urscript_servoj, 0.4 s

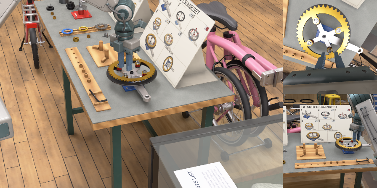R joints -19 43 -45 88 32 62 127, 617 -96 116, 1 -1 -100, 34 -94 1, 28. Torso joints 520. Base. Camera -69 -1473 985, 40 74 -54, 88 -47 1
servoj([-0.3394, 0.7467, -0.7848, 1.5395, 0.5655, 1.0836, 2.2186])
rq_move(191)
set_torso([0.520])
set_base([0.000, 0.000, 0.0000])

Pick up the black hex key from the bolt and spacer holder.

servoj([-0.3407, 0.7422, -0.7876, 1.5352, 0.5616, 1.0918, 2.2220])
set_base([0.000, 0.000, 0.0001])
